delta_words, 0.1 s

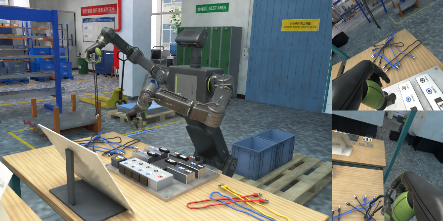R -411 149 1751, 14 94 -31, -92 1 -38, 0, tips 18 36 106, 19 52 108, 6 45 63, -10 43 56, -22 41 51. L -116 415 1416, 11 99 13, 76 0 -65, 15, tips 15 -26 124, 16 -68 125, 6 -44 74, -10 -40 66, -21 -39 60. Base. Camera 612, 1 23 97, 100 -3 0

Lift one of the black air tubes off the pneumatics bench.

R right 0t500506497i502493496m500500501r500500500l500500500 L away 1 tipaway 0 open 1t500500500i500500500m500500500r500500500l500500500 B500500500
